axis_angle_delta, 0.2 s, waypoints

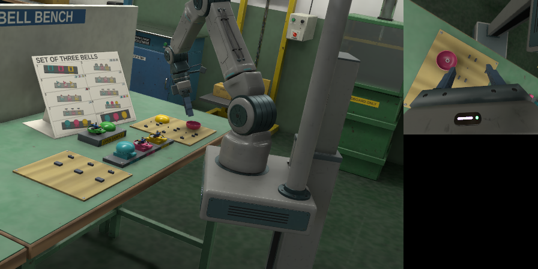R 245 -399 84, -37 17 -91, -12 97 23, 72. Base. Camera 225 1330 595, -2 -95 -32, -99 -3 15

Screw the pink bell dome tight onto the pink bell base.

position: -1.4 -5.0 -1.0; rotation: -0.09 0.79 -0.60 27.2
base: 0.0 0.0 0.0
